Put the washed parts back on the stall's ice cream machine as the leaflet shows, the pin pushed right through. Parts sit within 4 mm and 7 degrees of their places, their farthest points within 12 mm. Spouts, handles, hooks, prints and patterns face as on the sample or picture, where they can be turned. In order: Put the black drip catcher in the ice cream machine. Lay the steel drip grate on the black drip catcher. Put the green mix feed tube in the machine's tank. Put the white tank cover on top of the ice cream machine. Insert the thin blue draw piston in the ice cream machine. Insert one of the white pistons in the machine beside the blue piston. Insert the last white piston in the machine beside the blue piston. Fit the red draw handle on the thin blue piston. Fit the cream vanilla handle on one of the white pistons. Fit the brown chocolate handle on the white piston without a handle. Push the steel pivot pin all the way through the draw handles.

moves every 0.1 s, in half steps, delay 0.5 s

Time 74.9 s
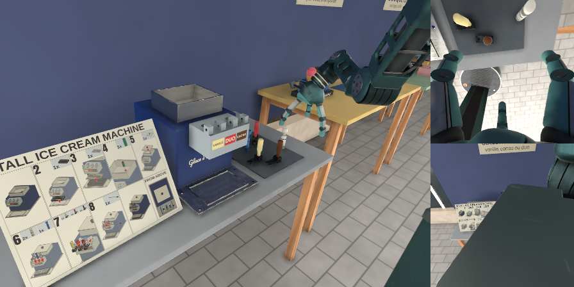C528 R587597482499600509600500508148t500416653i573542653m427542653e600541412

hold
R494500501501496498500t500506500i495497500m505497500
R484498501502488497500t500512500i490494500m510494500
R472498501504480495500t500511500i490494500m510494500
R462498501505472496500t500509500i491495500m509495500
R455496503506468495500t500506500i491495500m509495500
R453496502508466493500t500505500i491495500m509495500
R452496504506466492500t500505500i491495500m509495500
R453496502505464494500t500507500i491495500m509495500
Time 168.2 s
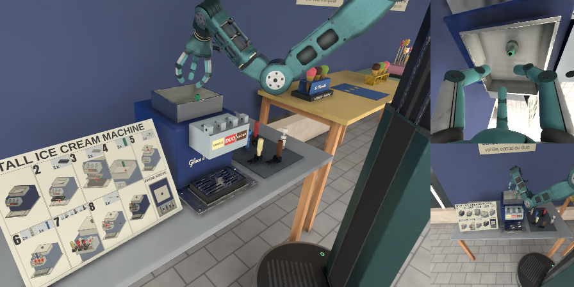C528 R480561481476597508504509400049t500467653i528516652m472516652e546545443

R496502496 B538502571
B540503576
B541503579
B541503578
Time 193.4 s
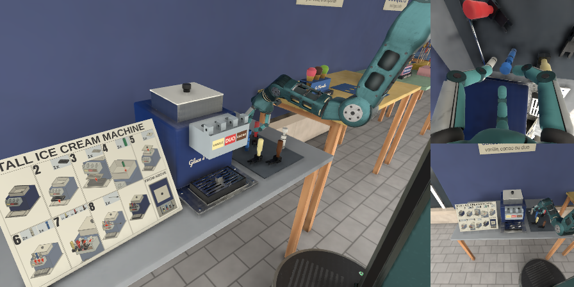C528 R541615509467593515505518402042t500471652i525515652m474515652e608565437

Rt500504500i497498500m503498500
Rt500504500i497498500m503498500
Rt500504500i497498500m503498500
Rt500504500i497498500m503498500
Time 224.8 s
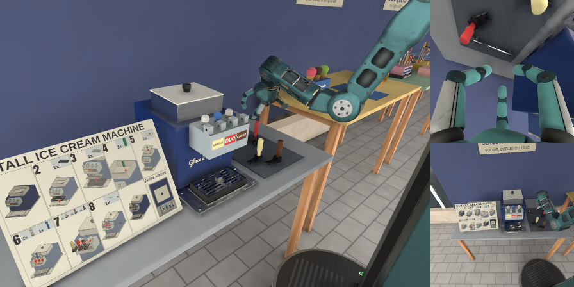C528 R541599510462584538417487446046t500469653i527516653m473515652e600563440

R526532547495538507500
R525532546495536507500
R523528542497534506500
R517520532498528505500
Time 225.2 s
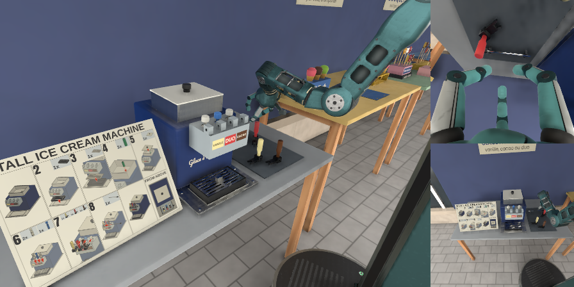C528 R546606521469584545406480471046t500469653i527516653m473515652e597561445

R513512520497518504500
R505506509499508503500
R502502504
hold
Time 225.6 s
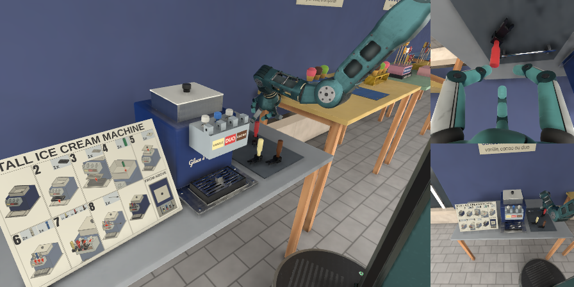C528 R551612531477584550403475498046t500469653i527516653m473515652e594557453

R502500499499500498500
hold
hold
R498514501t500504500i497498500m502499500
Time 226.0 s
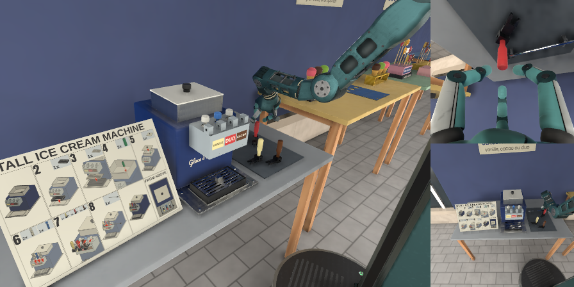C528 R554615535481584552404472510046t500469653i527516653m473515652e592554458

R497528499t500506500i495497500m504498500
R497534499t500506500m504498500
R500530500501498502500t500506500i495497500m504498500
R500520500t500506500i495497500m504498500
R502510499t500506500i495497500m504498500
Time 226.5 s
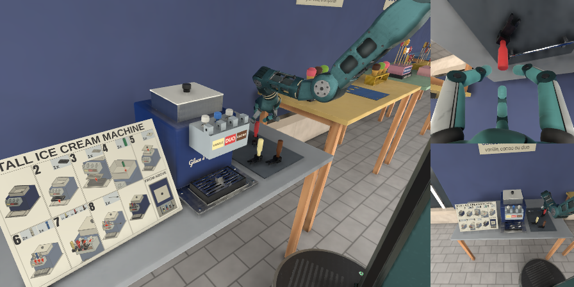C528 R554615534482584551404473510046t500469653i527516653m473515652e592554458

Rt500506500i495497500m504498500
Rt500506500i495497500m504497500
Rt500506500i495497500m504497500
Rt500500499i499500499m502499500
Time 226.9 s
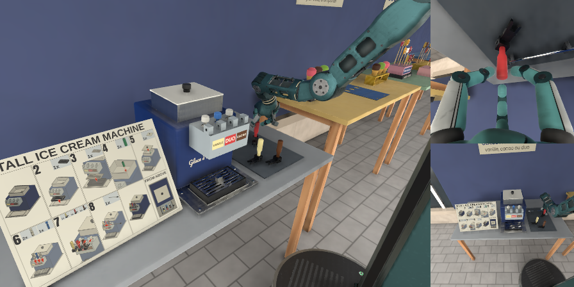C528 R554621535481584551404473509034t500476653i522513653m477513652e591554458

Rt500507496i491495495m507496496
Rt500512493i484491491m514492492
Rt500517492i479488488m519489489
hold
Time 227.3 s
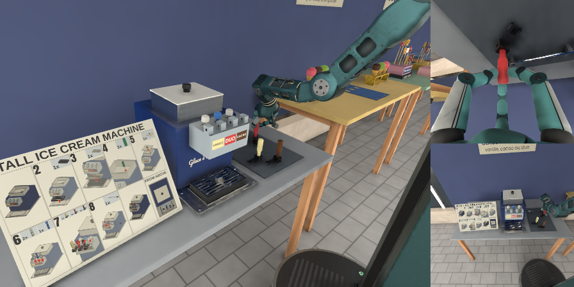C528 R554622534481584551404472509023t500483653i517510653m481511653e591554458

R500498500
R500494500
R500484500
R500476500
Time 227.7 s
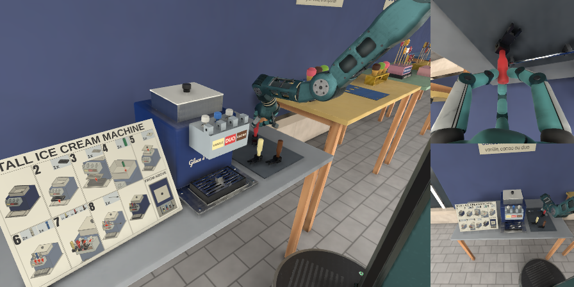C528 R554622534481584551404472509019t500484652i516509653m483510652e591554458

R500474500
R500476500
R500484500
hold
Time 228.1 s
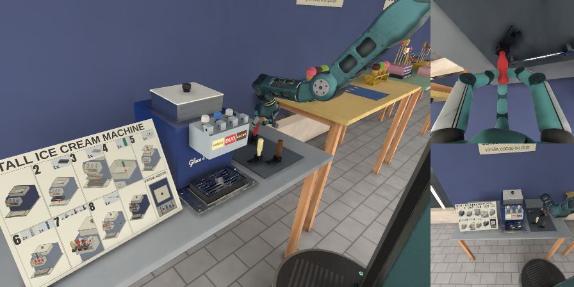C528 R554622534481584551404472509018t500485652i516509652m484509652e591554458

hold
hold
R482482496501504502500
R462462493502510508500
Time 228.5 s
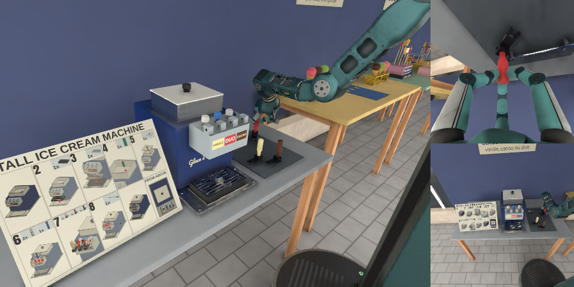C528 R554617534480584551404472509018t500485652i516509652m484509651e592554458

R440440494504514511500
R429430491506516515500
R421420488507518517500
R420420487507518517500
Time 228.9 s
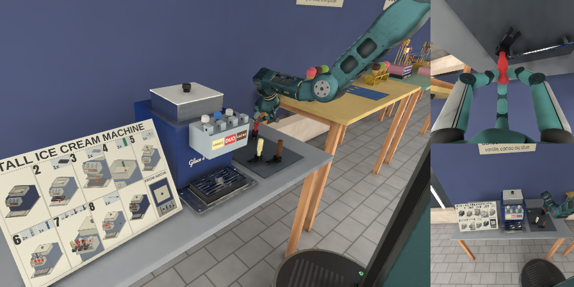C528 R554616534481584551404472509018t500485652i516509652m484509651e592554458

R416416489508518519500
R418420488508518519500i480488488m517491491
R419420485509520520500
R420420482509520520500
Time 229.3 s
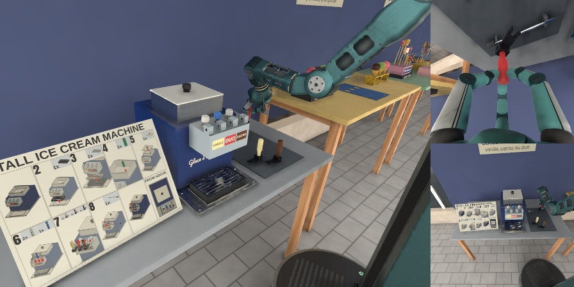C528 R541603533479580556409464518018t500485652i516509652m484509651e586552458

R419420481508520523500
R417420477508518523500
R418424472507518521500
R418428463504520520500
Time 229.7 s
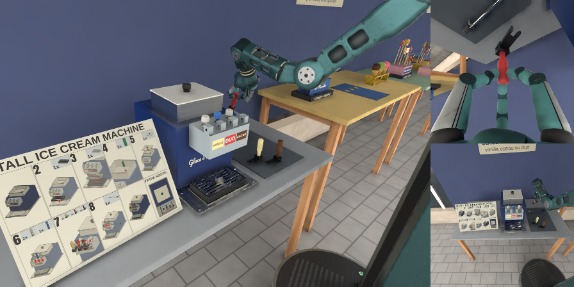C528 R524586530477574564417451527018t500485652i516509652m484509652e576545459

R420432453502520520500
R421436443500520516500
R426442431497520515500
R432446421492520515500i481487488m517491491
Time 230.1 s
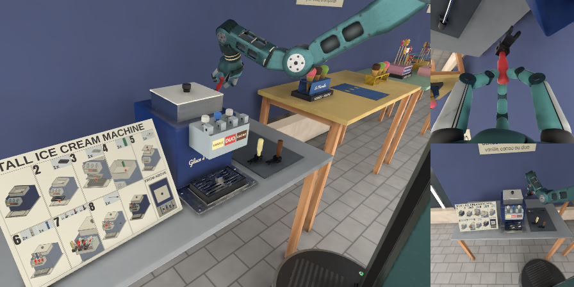C528 R507569526476566571430437535018t500485652i516509652m484509652e565536459

R443452413489520513500i481487488m517491491
R451458406488520511500i481487488m517491491
R459468399485520510500i481487488m517491491
R467476393482520510500i481487488m517491491
